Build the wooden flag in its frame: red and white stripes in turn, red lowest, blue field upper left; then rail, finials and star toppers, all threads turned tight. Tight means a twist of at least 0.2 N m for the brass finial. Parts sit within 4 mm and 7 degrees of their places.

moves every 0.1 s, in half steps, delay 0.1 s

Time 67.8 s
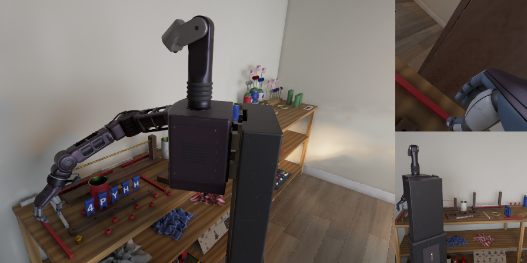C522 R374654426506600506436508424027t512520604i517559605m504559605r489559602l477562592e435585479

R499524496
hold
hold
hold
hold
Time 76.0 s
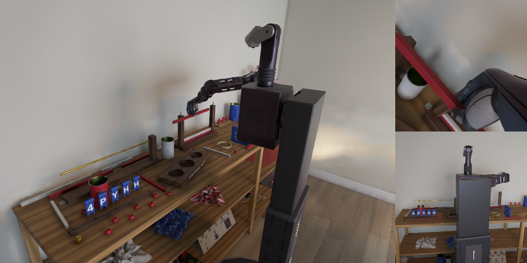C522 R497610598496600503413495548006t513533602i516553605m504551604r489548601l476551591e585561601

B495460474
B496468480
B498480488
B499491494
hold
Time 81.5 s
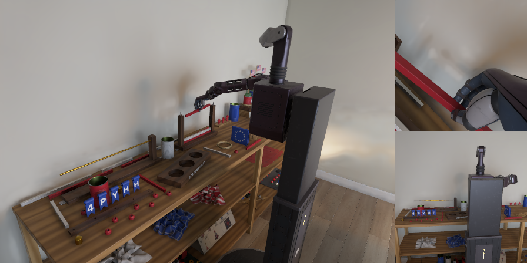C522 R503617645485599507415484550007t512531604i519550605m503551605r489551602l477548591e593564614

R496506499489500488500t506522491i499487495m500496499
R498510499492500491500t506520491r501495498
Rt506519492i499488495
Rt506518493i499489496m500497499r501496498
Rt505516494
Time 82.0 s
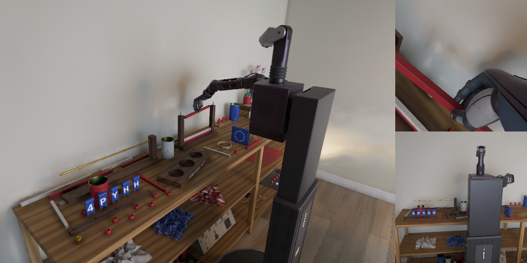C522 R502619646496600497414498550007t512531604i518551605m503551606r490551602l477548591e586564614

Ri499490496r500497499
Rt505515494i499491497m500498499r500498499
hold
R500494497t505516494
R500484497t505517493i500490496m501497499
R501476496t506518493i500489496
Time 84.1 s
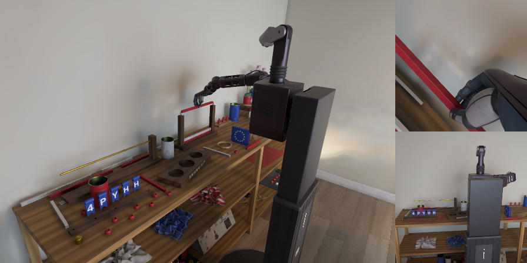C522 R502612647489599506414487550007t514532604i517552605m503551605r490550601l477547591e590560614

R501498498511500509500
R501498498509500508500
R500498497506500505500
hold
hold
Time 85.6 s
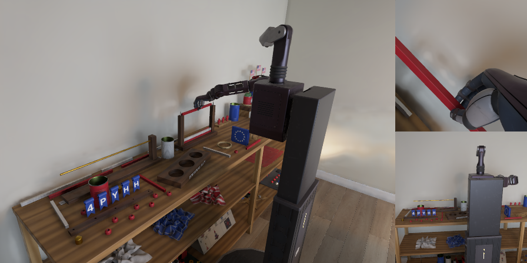C522 R501616646474595519418468546007t513532604i517552605m503551605r490550602l477547591e596567615

R504500493
R505500494
R505498497
R506498500
R505500497498500499500
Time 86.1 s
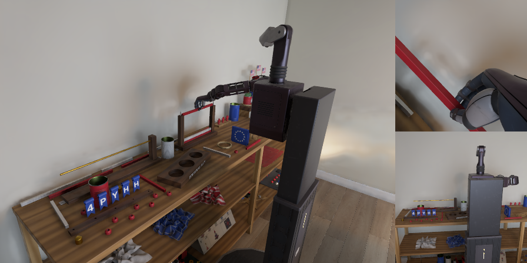C522 R502616646473595519418468546007t513532604i517552605m503551605r490549602l477547591e598567615

R505500494495500496500
R501500496491500489500i500486495r500500501
R497502497486500483500
R494502500481500479500
R493502502481500479500r500497499
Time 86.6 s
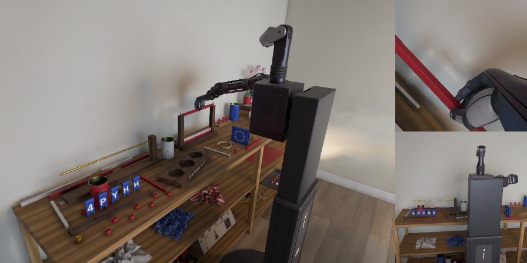C522 R503617646482598511415479549007t513532604i518552605m503551605r490550603l477547591e595565615

R493504502483500480500
R493504502486500483500
R496506502489500488500
R498508499494500492500e479498497
R500506497497500495500e489498498
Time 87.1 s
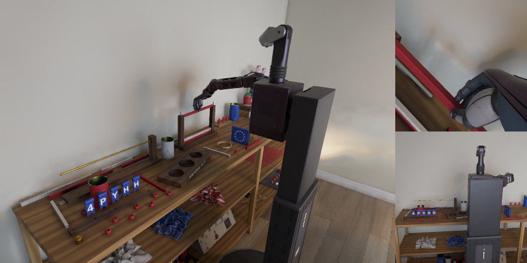C522 R502619646497600497414499550007t514532604i518552605m503551605r490549602l477547591e586563613

Re496500499
hold
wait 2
Rt500517493
R500506497
R501520498
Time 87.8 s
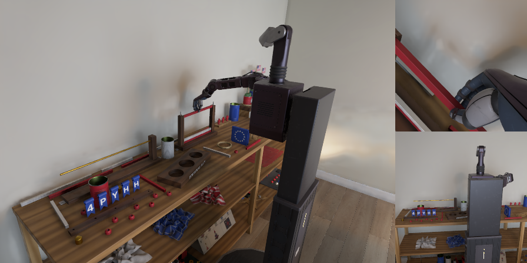C522 R502619646499600496414501550007t513532604i518552605m503551605r490549602l477547591e584562613

R500534500
R498546499
R500556497m501497499r500499500
R500562497499500502500
R501564498e487532494
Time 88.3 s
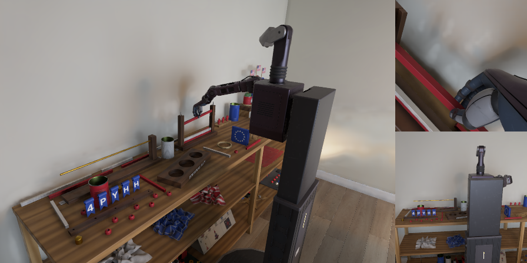C522 R502631647499600496414501550007t513532604i518552605m504551605r489549602l477547591e582568612

R500562497e487530491
R500558497e488532490
R500554497e485532490
R500548497
R501542498
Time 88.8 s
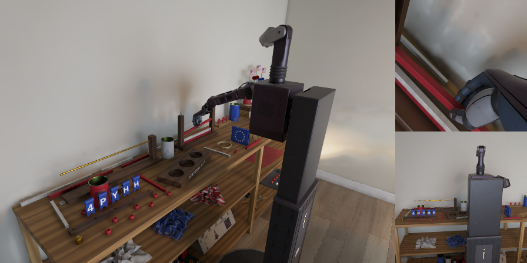C522 R502647647499600495414501550007t513532604i518552605m504551605r489549603l477547591e578577610

R500534497
R501530498
R501526498
R501522498499500502500
R501514498
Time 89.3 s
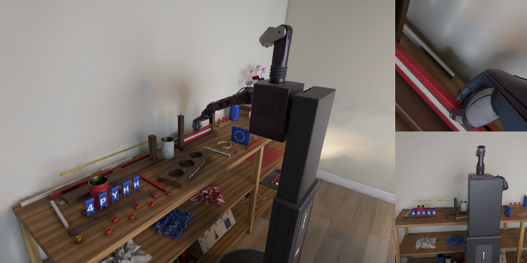C522 R502656647499600495414501550007t513532604i518552605m504551605r489549603l477547591e575583608

hold
hold
Rt499513495i499490497m500498500r500499500
Rt500504499i500497499m500499500r500499500
Rt500499500i500501500m500501500r500501500l500501500
Rt500497500i500503500m500503500r500503500l500504500
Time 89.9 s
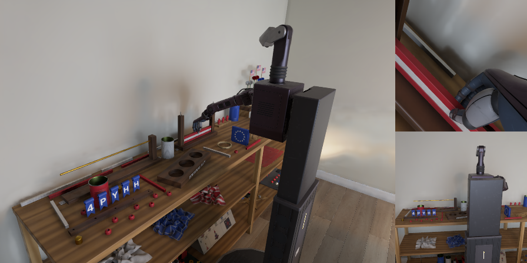C522 R502657647498600495414501550008t513531604i518552605m504551606r489549603l477547591e575585607

Rt500495500i500505500m500505500r500506500l500506500
Rt499491500i500507500m500506500r500508499l500509500
Ri500503500r500507499l500508500
Rt499496500l500506500
R500496497m499500500r500501500
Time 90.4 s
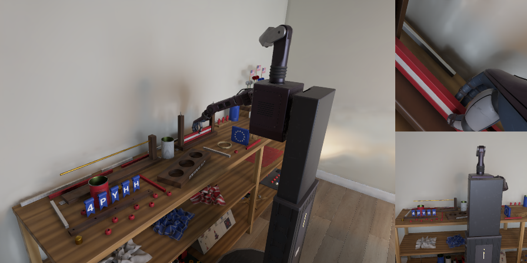C522 R502657647498600495414501550023t513522604i518559605m504557606r489557602l477556591e575585607

R500484497i500499500
R500466497502502501500
R504452498503504503500
R506442500503508503500
R507432501505510504500
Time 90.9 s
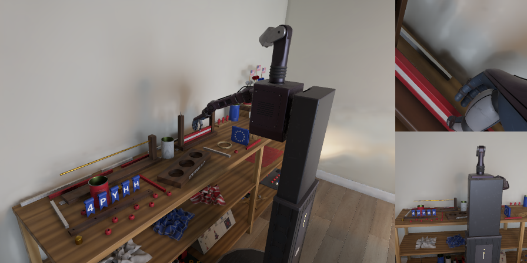C522 R502652647497600496414500552024t512521604i518558605m503557606r489558602l477559591e578580609

R509424502507514504500e530444518
R513414503507516504500e534444516
R513406503508518507500e536446513
R513400506508520507500
R513402506509522505500
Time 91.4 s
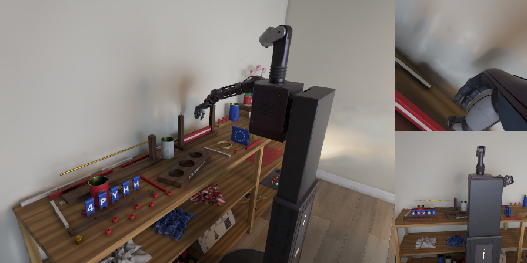C522 R504630649492600503422492562024t512521604i518558605m503557606r489558602l477559591e587566613

R512408505509520505500
R510418504509516505500
R509432502507514504500
R507446501506512502500
R503468500
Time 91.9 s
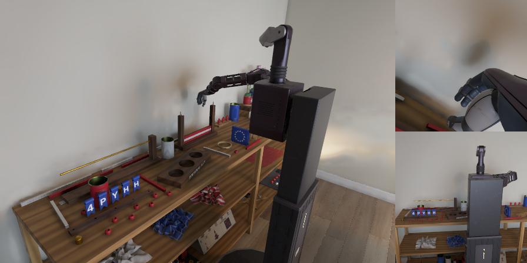C522 R507608651489599512434484573024t512521604i518558605m503557606r489558602l477559591e593557614

hold
hold
R498500496500500500500
hold
R501498496 B500499501
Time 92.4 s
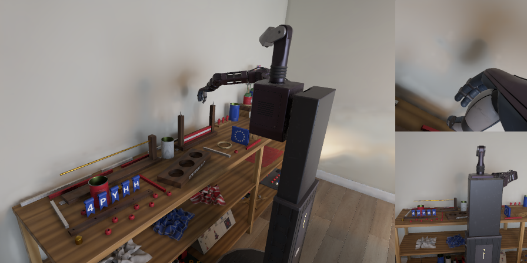C522 R507604652489598513436483575024t512521604i518558605m503557606r489558602l477559591e593556614

B500494510
B499483527
B499472545
B499465556
B499463559
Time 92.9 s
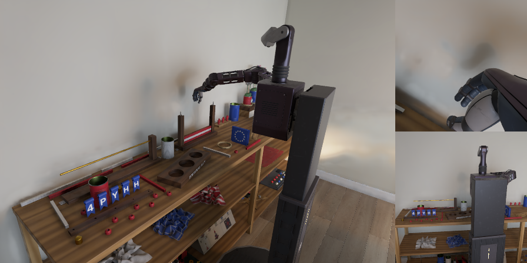C522 R498604649488598512429482569024t512521604i518558605m503557606r489558602l477559591e589556619

B499465556
B500472545
B500482529
hold
hold
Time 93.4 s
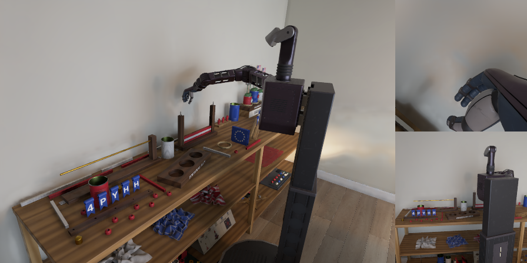C522 R483604645486598510419483556024t512521604i518558605m503557606r489558602l477559591e576556630

hold
hold
hold
hold
hold
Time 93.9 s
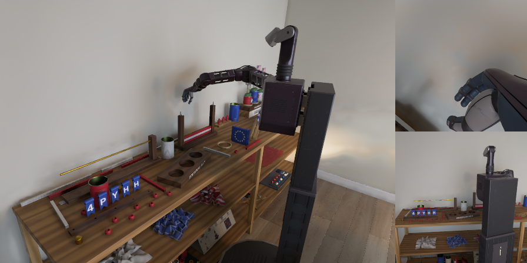C522 R484604644486598510419483556024t512521604i518558605m503557606r489558602l477559591e576556630

hold
hold
R501502497
R502514499e503514501
R502528499e503530501
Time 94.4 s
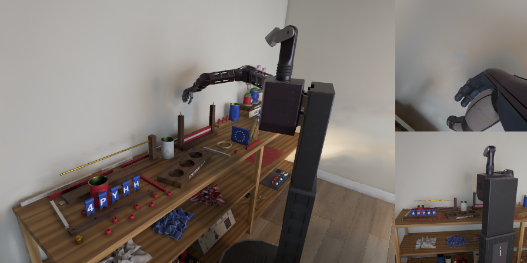C522 R484605644486598510419483556024t512521604i518558605m503557606r489558602l477559591e576556630

R501538497e503542501
R501548497e503546501
R502552496e500548500
R502548496e502548499
R501546497e503548501
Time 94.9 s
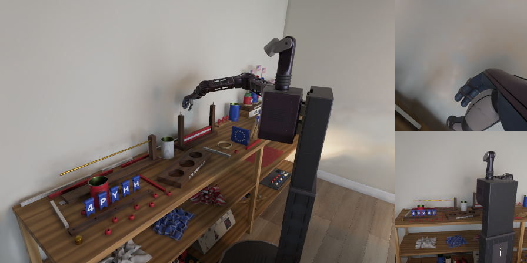C522 R484617644486598510419483556024t512521604i518558605m503557606r489558602l477559591e576566630

R501542497e500546500
R501540497e500544500
R501542497e503546501
R501544497e500544500
R502542496e502542499
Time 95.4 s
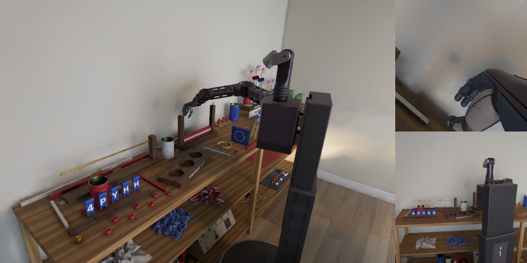C522 R484629644486598510419483556024t512521604i518558605m503557606r489558602l477559591e576579630

R502540496e503544501
R502542499e503548501
R501538497e503544501
R501528497e503536501
R501512497e503522501
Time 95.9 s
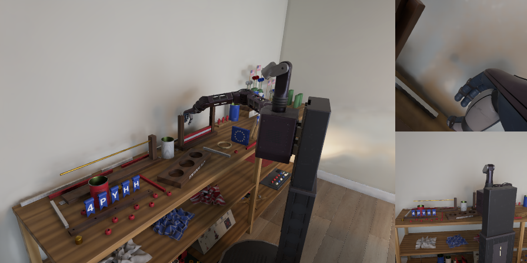C522 R484640644486598510419483556024t512521604i518558605m503557606r489558602l477559591e576591630

Re500506500
hold
hold
hold
R489514502t500501500i500499500m500499500r500499500
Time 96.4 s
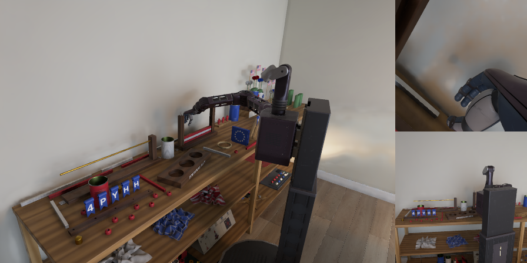C522 R484641644486598510419483556024t512521604i518558605m503557606r489558602l477559591e576593630

R478528507
R469542511
R466548514
R466552514
R472550512
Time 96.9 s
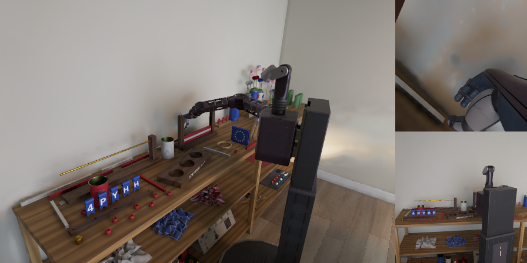C522 R477651648486599510419483556022t512522604i518557605m503556606r489557602l477559591e570598628

R480544509
R487534506
R494518502
hold
hold
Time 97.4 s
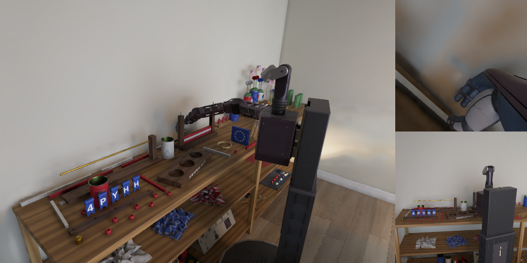C522 R472660650486598510419483556022t512522604i518557605m503556606r489557602l477559591e563604624

hold
hold
hold
R502498499
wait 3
R501512502
R503528505
R503538505
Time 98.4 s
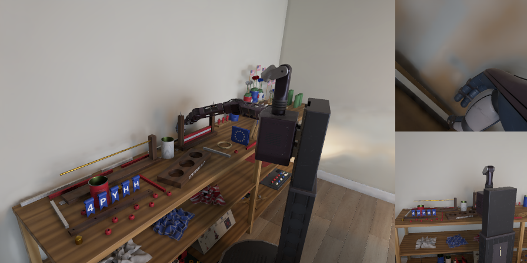C522 R473662651486598510419483556022t512522604i518557605m503556606r489557602l477559591e563605624

R503538505e488516493
R501532502
R502524499
R501514497
hold
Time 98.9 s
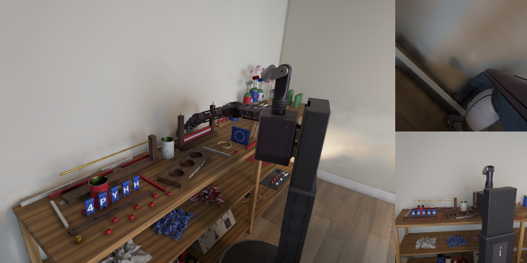C522 R473671652486598510419483556022t512522604i518557605m503556606r489557602l477559591e561609622

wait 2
Rt500504500i500495500m500494500r500495500l500495500
hold
Rt500504500i500494500r500495500l500495500
Rt500504500r500497500l500497500
Rt501508498i500495499m500497499
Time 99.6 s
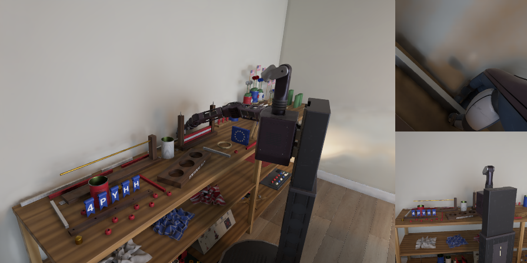C522 R473671652486598510419483556013t512526604i518552606m503551606r489552602l477554591e561609622

Rt502517494i499491497m501494498r500497500l500497500
R504498502t502518493i499490496m501494497r500494500l500493500
R510498508t502514495m500494498r500494500
R516498513t501512496i500491497
R520498518t501511496i500492497m500495498
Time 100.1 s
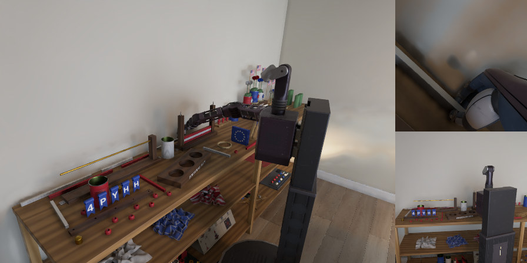C522 R474671653486598510419483556007t513530604i517550605m504549605r489546602l477547591e561609623

R524498525t501510497i500494498r500499500
R527498530t500507498i499495499m500497499
R529498531t500506498i499496499m500498499
R530498533t500504499i500497499
R531498532t499503499
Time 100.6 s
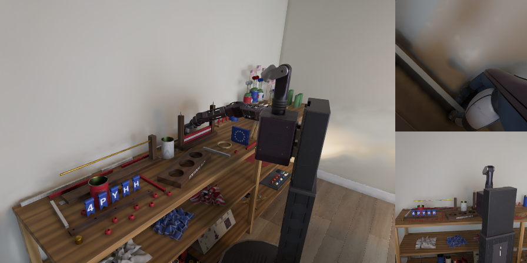C522 R480671660486598510419483556008t513529604i517550606m503549605r489545603l477546591e566609625

R531496532t499502499i500498499m500499499
R530496533t499502500m500499500
R530498533t500504499i500497499r500501500
R529498531t500507498m500498499
R528498530t500505498m500498499
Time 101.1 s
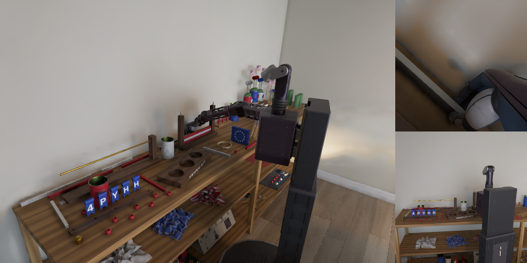C522 R488671669486598510419483556010t512527604i518549605m503549605r489545602l477546591e572610628

R524498525500502500500t500504499r500499500l500499500
R520498518
R512496511t500506498
Ri499497499
hold
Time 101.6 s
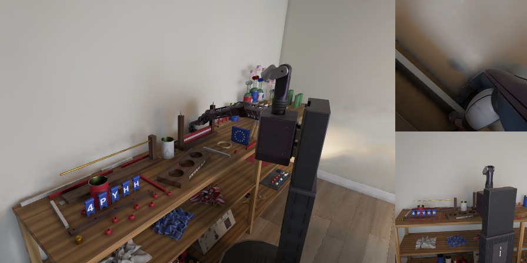C522 R493671676486599510420483557009t512528604i518549605m503549605r489545603l477545591e575610629

Rm501497499
R502498496t500508498i500496499
Ri500495499
hold
Rt500504499i500498499m500498499
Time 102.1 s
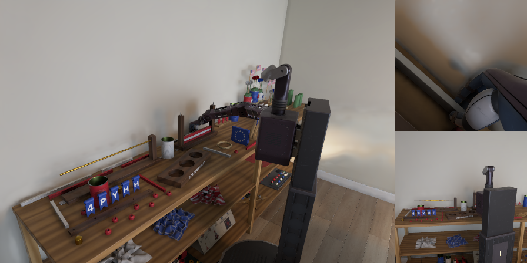C522 R493671676486599510420483557008t512528604i518549605m504549605r489545603l477545591e575610629

R501498497t500500499i500500499m499500500
Rt500498500i500502500m500502500r500502500l500502500
Rt500496500i500504500m500504500r500504500l500505500
Rt500494500i500507500m500508500r499513500l499511500
Rt500495500r500510499
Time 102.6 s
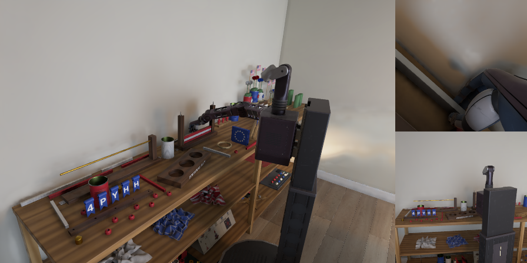C522 R493671676486599510420483557015t512525604i518552605m503552605r489547603l477548591e575610629

Ri500504500r501508500l500508500
Rt500499501r501504500l501505500
R502490496
R502478496r500501500e505482504
R499468491l500501500
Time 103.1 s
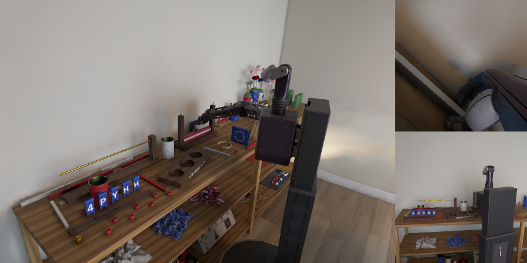C522 R493670676486599510420483557024t512521605i518557605m503558605r490558602l477559591e575610629

R491466480
R481472465
R469480451500498500500
R458486439
R451488432
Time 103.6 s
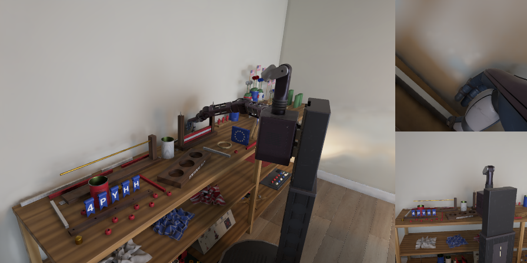C522 R488663668486598510419483556024t512521605i518557605m503558605r490558602l477560591e575605630

R451488432
R455488434e465488485
R462488444
R468490454
R481494469
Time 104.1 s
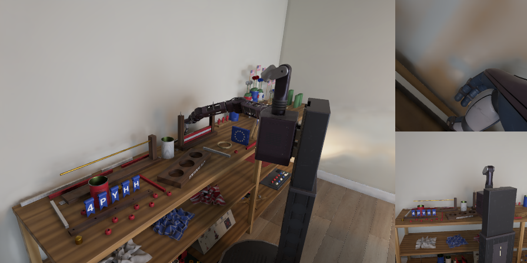C522 R476660652486598510419483556024t512521605i518557605m503558605r490558602l477560591e567603626

R492496484
hold
hold
hold
R504514502t500499500i500502500m500502500r500501500l500502500
R505530507
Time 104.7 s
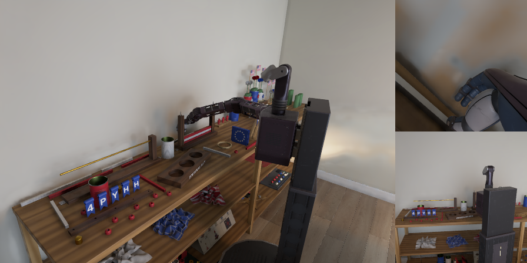C522 R474660649486598510419483556024t512521605i518557605m503558605r490558602l477560591e564603625

R503538508m500501500
R503536508
R504532502
R502524499
R501512497
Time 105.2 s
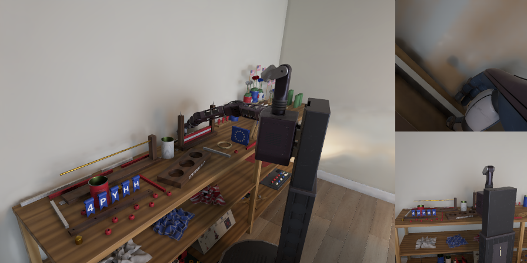C522 R475669652486599510419483556027t512520605i518559605m503559605r489559602l477561591e563608624

hold
Rt501499500
hold
Rt501505500i500495500m500494500r500495500l500494500
Ri500489500m500489500l500489500
Rt501505500m500494500r500494500l500495500
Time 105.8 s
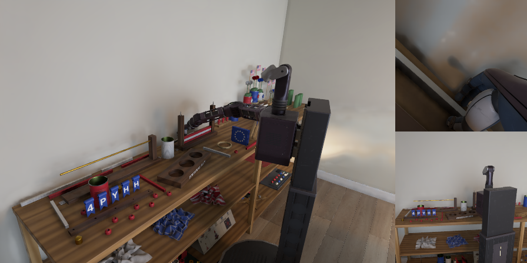C522 R475670652486599510419483556022t512522605i518557605m503556606r489557602l477558591e563609624

Rt500505500i500495500m500495500r500494500l500495500
Rt500505500i500498500r500495500
Rt500503500m500499500r500495500l500496500
Rt501512495i499492497m500497498r500494500l500494500
Rt503523489i499486494m501493496
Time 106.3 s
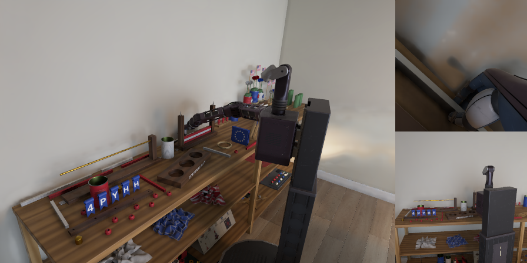C522 R475671651486599510419483556010t513527605i518550606m503550606r489549603l476550592e563609624

Rt503522490r501495498
R503486498t502521491i499487495m500495498r501495498l501498500
R503472498t501522491i499485494m500494498
R508460497m500495498
R512454497t500520492i500486494r500497499
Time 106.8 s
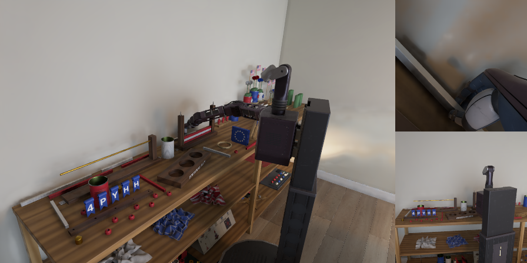C522 R475667652486598510419483556007t514529604i517549605m503547605r490545602l477545592e564608624

R519446499t500517494i500489496m500497499r500498499e526468516
R523440499501498502500t499514495i499491497m500498499e530462519
R528432498t499512496i499492498
R533426499503500501500t499511497i499493498m500499500r500498499
R536416500t499509497r500499499
